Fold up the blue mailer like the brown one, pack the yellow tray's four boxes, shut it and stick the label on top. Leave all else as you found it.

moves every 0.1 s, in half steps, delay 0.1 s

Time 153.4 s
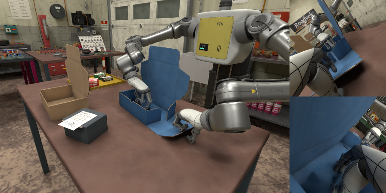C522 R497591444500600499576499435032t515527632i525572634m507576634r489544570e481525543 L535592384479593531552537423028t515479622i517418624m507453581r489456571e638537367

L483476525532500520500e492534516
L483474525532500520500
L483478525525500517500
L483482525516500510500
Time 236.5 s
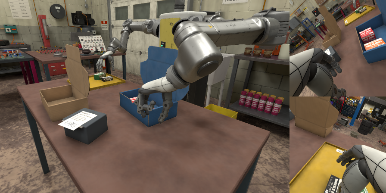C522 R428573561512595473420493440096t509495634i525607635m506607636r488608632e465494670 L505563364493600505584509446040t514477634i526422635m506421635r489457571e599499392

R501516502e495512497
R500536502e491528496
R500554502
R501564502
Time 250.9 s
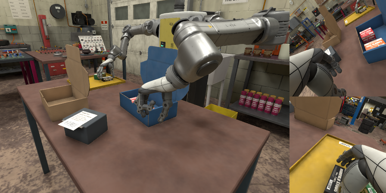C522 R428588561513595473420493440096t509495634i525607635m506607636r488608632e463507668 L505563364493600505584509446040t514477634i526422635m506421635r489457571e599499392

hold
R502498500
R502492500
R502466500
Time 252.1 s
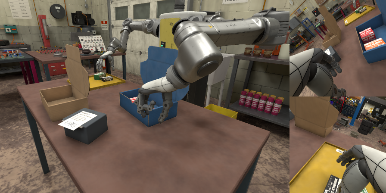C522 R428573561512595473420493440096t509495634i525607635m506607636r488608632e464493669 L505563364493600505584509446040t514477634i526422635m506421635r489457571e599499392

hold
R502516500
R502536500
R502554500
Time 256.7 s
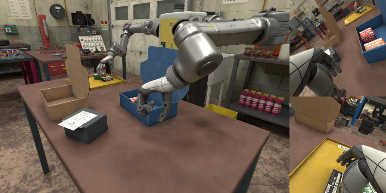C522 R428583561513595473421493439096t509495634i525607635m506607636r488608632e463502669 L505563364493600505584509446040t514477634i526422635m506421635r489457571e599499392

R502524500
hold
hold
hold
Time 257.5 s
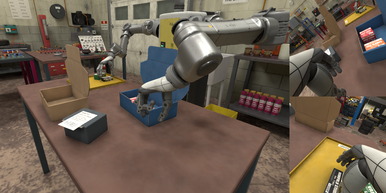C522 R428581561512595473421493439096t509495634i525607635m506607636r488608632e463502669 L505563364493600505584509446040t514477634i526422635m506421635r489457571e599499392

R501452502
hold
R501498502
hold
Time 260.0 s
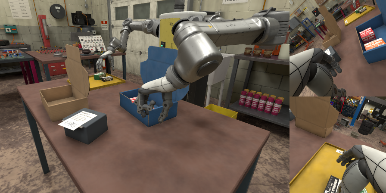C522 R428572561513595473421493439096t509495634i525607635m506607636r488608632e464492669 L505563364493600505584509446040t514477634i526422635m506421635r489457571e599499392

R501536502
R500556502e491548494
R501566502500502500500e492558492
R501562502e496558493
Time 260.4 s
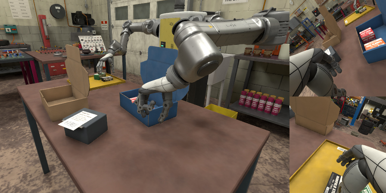C522 R428579561513595473421493439096t509495634i525607635m506607636r488608632e463498669 L505563364493600505584509446040t514477634i526422635m506421635r489457571e599499392

R501548502e499546496
R502526500e497526495
hold
hold
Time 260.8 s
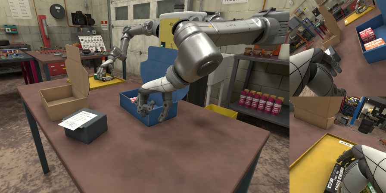C522 R428589561512595473420493440096t509495634i525607635m506607636r488608632e463507668 L505563364493600505584509446040t514477634i526422635m506421635r489457571e599499392

R501498502
R501496502
R501480502
R501460502
R501442502
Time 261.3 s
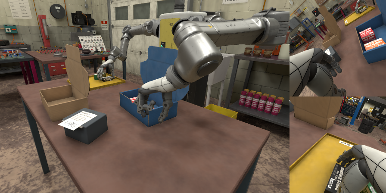C522 R428588561512595473420493440096t509495634i525607635m506607636r488608632e463506668 L505563364493600505584509446040t514477634i526422635m506421635r489457571e599499392

R502432500
R502436500
R501450502
R501472502
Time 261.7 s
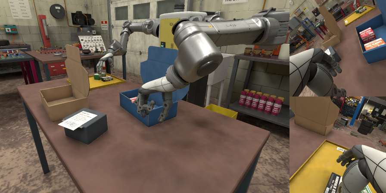C522 R428575561512595473420493440096t509495634i525607635m506607636r488608632e464495669 L505563364493600505584509446040t514477634i526422635m506421635r489457571e599499392

hold
hold
hold
hold
R501518502
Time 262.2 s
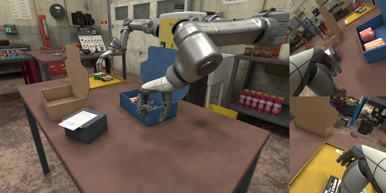C522 R428572561512595473420493440096t509495634i525607635m506607636r488608632e464492669 L505563364493600505584509446040t514477634i526422635m506421635r489457571e599499392

R501538502
R500558502
R500566502
R501562502
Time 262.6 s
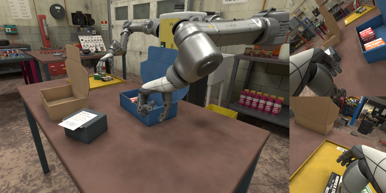C522 R428579561512595473420493440096t509495634i525607635m506607636r488608632e464498669 L505563364493600505584509446040t514477634i526422635m506421635r489457571e599499392

R502548500e497542495
R502526500e495520495
hold
hold
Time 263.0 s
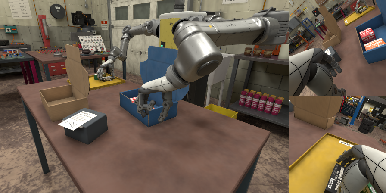C522 R428589561512595473420493440096t509495634i525607635m506607636r488608632e463507668 L505563364493600505584509446040t514477634i526422635m506421635r489457571e599499392

hold
R501464502
R501432502
R501414502
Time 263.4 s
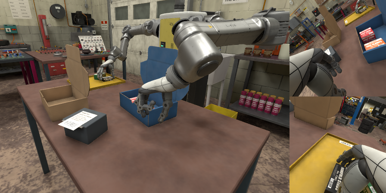C522 R428587561512595473420493440096t509495634i525607635m506607636r488608632e463505668 L505563364493600505584509446040t514477634i526422635m506421635r489457571e599499392

R502420500
R502450500
R501482502
hold
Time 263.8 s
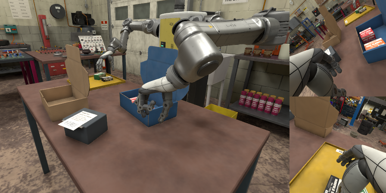C522 R428572561512595473420493440096t509495634i525607635m506607636r488608632e464492669 L506563364493600505584509446040t514477634i526422635m506421635r489457571e599499392

hold
R504518499t500501500
R505538495t500504501i499498501
R505558495t500501500i499500500
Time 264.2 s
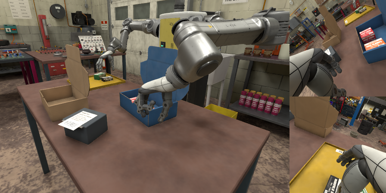C522 R428573561512595473420493440096t509495634i525607635m506607636r488608632e464493669 L505563364493600505584509446040t514477634i526422635m506421635r489457571e599499392

R505566497
R504562501t500498499i500501499
R502548500
R502526500
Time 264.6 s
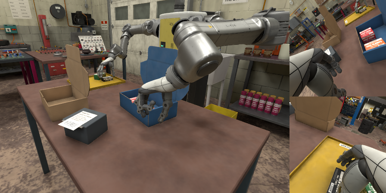C522 R428586560512595473420493440094t510496634i524607635m506607636r488608632e463506668 L505563364493600505584509446040t514477634i526422635m506421635r489457571e599499392

hold
hold
hold
R501480502
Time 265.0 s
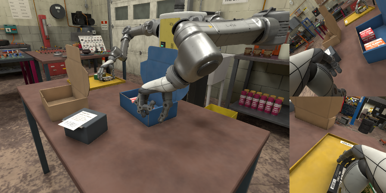C522 R428589560512595473420493440095t510495633i524607635m506607636r488608632e463509668 L505563364493600505584509446040t514477634i526422635m506421635r489457571e599499392

R501460502e494458500
R501440502
R501432502
R501438502
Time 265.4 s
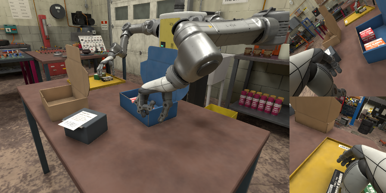C522 R428580560512595473420493440095t510495633i524607635m506607636r488608632e463502668 L505563364493600505584509446040t514477634i526422635m506421635r489457571e599499392

R501450502
R501472502
R501490502498498500500
hold
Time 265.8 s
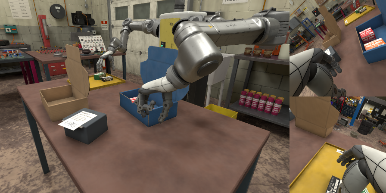C522 R429572560512595473420493440096t510495633i524607635m506607636r488608632e464493669 L505563364493600505584509446040t514477634i526422635m506421635r489457571e599499392

hold
R502516500
R502538500
R500558502500502500500
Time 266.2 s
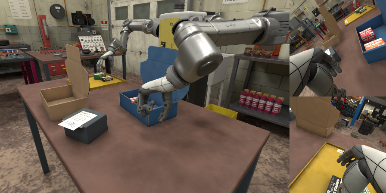C522 R429574560513595472421493439096t510495633i524607635m506607636r488608632e464494669 L505563364493600505584509446040t514477634i526422635m506421635r489457571e599499392

R500566502
R501560502
R502548500
R502526500
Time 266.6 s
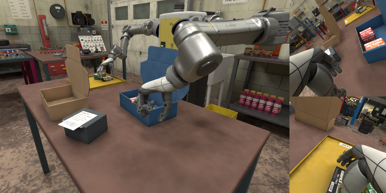C522 R428587560513595472420493440096t510495633i524607635m506607636r488608632e463505668 L505563364493600505584509446040t514477634i526422635m506421635r489457571e599499392

hold
hold
hold
R501466502
R501434502
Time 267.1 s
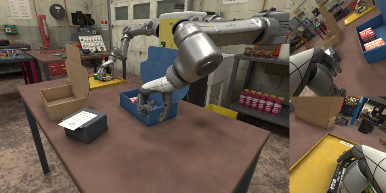C522 R428589560512595472420493440096t510495633i524607635m506607636r488608632e463508668 L505563364493600505584509446040t514477634i526422635m506421635r489457571e599499392

R501420502
R502426500
R501452502
R501482502
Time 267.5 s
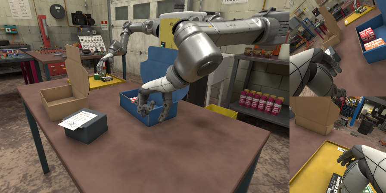C522 R428575560512595472420493440096t510495633i524607635m506607636r488608632e463496669 L505563364493600505584509446040t514477634i526422635m506421635r489457571e599499392

hold
hold
R501516502
R501536502e491526496
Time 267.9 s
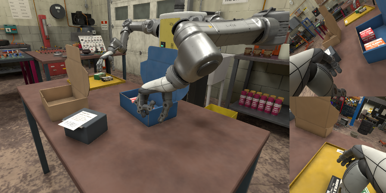C522 R428573560512595472420493440096t510495633i524607635m506607636r488608632e464494669 L505563364493600505584509446040t514477634i526422635m506421635r489457571e599499392

R502554500
R500562502
R501560502
R501546502
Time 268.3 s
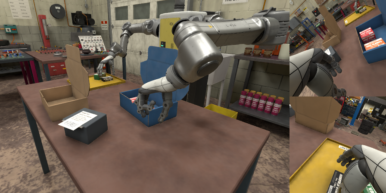C522 R428583560513595472420493440096t510495633i524607635m506607636r488608632e463502668 L505563364493600505584509446040t514477634i526422635m506421635r489457571e599499392

R502524500
hold
hold
hold
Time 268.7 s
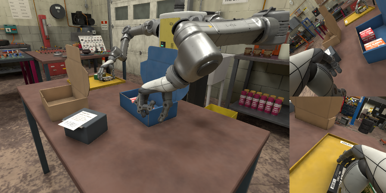C522 R428589560512595472420493440096t510495633i524607635m506607636r488608632e463508668 L505563364493600505584509446040t514477634i526422635m506421635r489457571e599498392

R500466502
R501434502
R501420502
R501426502
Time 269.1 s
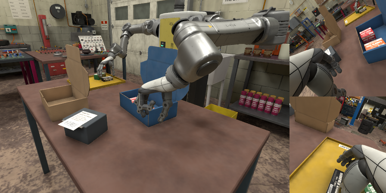C522 R428581560512595472420493440096t510495633i524607635m506607636r488608632e463502668 L505563364493600505584509446040t514477634i526422635m506421635r489457571e599498392

R501452502
hold
hold
hold
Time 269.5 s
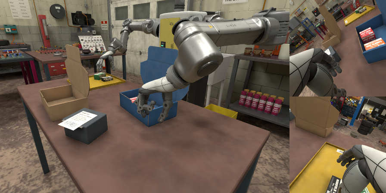C522 R428573560512595472420493440096t510495633i524607635m506607636r488608632e464493669 L505563364493600505584509446040t514477634i526422635m506421635r489457571e599499392

hold
hold
R502516500
R502536500
R501554502
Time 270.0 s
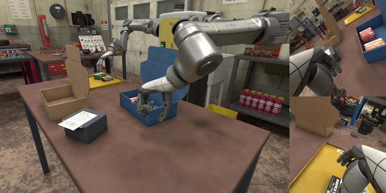C522 R428574560512595472420493440096t510495633i524607635m506607636r488608632e463495669 L505563364493600505584509446040t514477634i526422635m506421635r489457571e599498392

R501562502
R501558502
R501544502
R501524502
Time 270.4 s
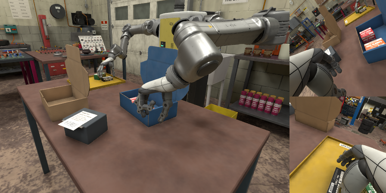C522 R428586560512595472420493440096t510495633i524607635m506607636r488608632e463506668 L505563364493600505584509446040t514477634i526422635m506421635r489457571e599499392

hold
hold
hold
R502466500
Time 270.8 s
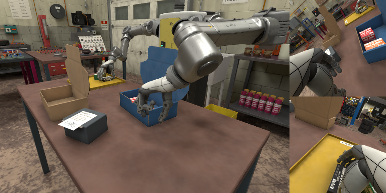C522 R428589560512595472420493440096t510495633i524607635m506607636r488608632e463508668 L505563364493600505584509446040t514477634i526422635m506421635r489457571e599498392

R502434500e490438498
R501418502e496424501 Le497504497
R501424502
R501452502500498500500
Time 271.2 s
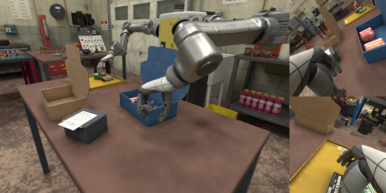C522 R428577560512595472420493440096t510495633i524607635m506607636r488608632e463498668 L505563364493600505584509446040t514477634i526422635m506421635r489457571e599499392

hold
R501498502500500500500
hold
hold
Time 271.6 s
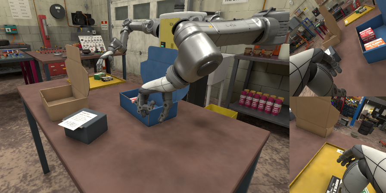C522 R428573560512595473421493440096t510495633i524607635m506607636r488608632e463493669 L505563364493600505584509446040t514477634i526422635m506421635r489457571e599499392

R502516500
R500536500
R500554502
R500564502
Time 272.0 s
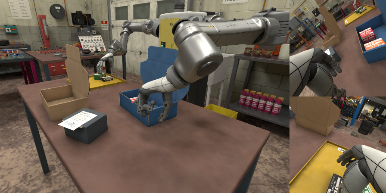C522 R428578560512595473420493440096t510495633i524607635m506607636r488608632e463496669 L505563364493600505584509446040t514477634i526422635m506421635r489457571e599499392

R501560502
R501546502
R501524502
hold
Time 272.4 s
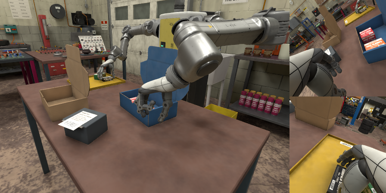C522 R428589560512595473420493440096t510495633i524607635m506607636r488608632e463507668 L505563364493600505584509446040t514477634i526422635m506421635r489457571e599499392

hold
R502498500
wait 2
R501466502
R501434502
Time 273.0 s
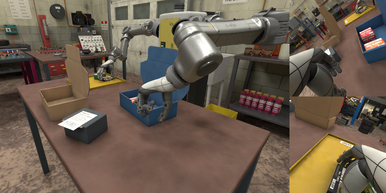C522 R428589560512595473420493440096t510495633i524607635m506607636r488608632e463508668 L505563364493600505584509446040t514477634i526422635m506421635r489457571e599499392

R501420502
R502426500
R502454500
R501482502
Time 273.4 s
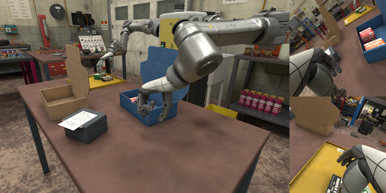C522 R428573560512595473420493440096t510495633i524607635m506607636r488608632e463496669 L505563364493600505584509446040t514477634i526422635m506421635r489457571e599499392

hold
hold
R501518502
R501536502e491526496
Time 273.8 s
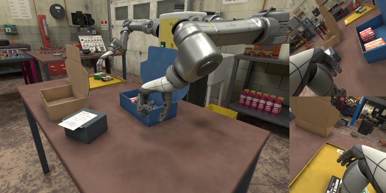C522 R428573560512595473421493440096t510495633i524607635m506607636r488608632e464494669 L505563364493600505584509446040t514477634i526422635m506421635r489457571e599499392

R501554502
R500562502
R500560502
R500546500
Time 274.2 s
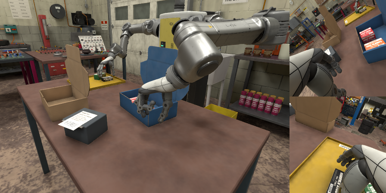C522 R428585560512595473421493440096t510495633i524607635m506607636r488608632e463502668 L505563364493600505584509446040t514477634i526422635m506421635r489457571e599498392

R502524500
hold
hold
hold
R501468502
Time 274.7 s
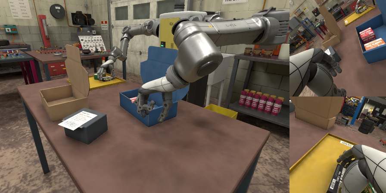C522 R428589560512595473421493440096t510495633i524607635m506607636r488608632e463508668 L505563364493600505584509446040t514477634i526422635m506421635r489457571e599498392

R501436502
R501420502
R502424500
R502452500
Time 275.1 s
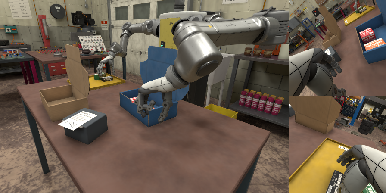C522 R428579560512595473420493440096t510495633i524607635m506607636r488608632e463499669 L505563364493600505584509446040t514477634i526422635m506421635r489457571e599498392

R502482500
R501498502
hold
R501502502
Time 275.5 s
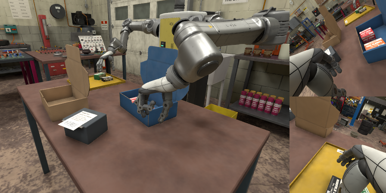C522 R428573560512595473420493440096t510495633i524607635m506607636r488608632e463493669 L505563364493600505584509446040t514477634i526422635m506421635r489457571e599498392

R501516502
R501534502
R501552502
R500562502
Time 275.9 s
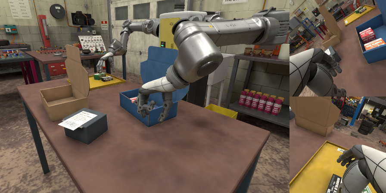C522 R429576560512595473421493440096t510495633i524607635m506607636r488608632e463497669 L505563364493600505584509446040t514477634i526422635m506421635r489457571e599498392

R501558502
R501546502e495534495
R501524502e494518492
R502508500
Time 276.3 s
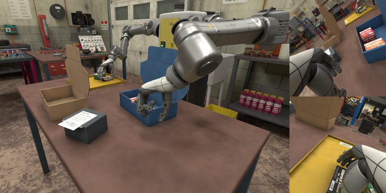C522 R428588560512595472421493440096t510495633i524607635m506607636r488608632e463507668 L505563364493600505584509446040t514477634i526422635m506421635r489457571e599498392

hold
hold
R501466502
R501434502
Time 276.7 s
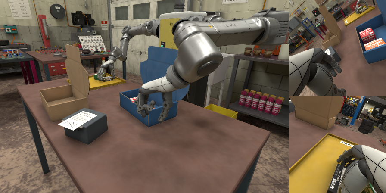C522 R429589560512595473420493440096t510495633i524607635m506607636r488608632e462507668 L505563364493600505584509446040t514477634i526422635m506421635r489457571e599499392

R500418502
R501426502
R501452502
hold
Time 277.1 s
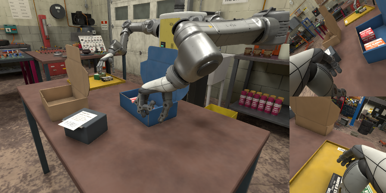C522 R428575560512595473420493440096t510495633i524607635m506607636r488608632e463495669 L505563364493600505584509446040t514477634i526422635m506421635r489457571e599499392

hold
hold
hold
R502516500
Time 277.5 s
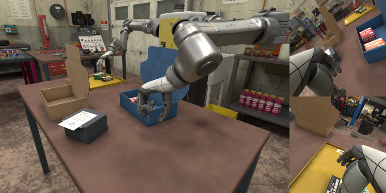C522 R428573560512595473421493440096t510495633i524607635m506607636r488608632e463493669 L505563364493600505584509446040t514477634i526422635m506421635r489457571e599499392

R502536500
R501554502
R501564502
R501558502
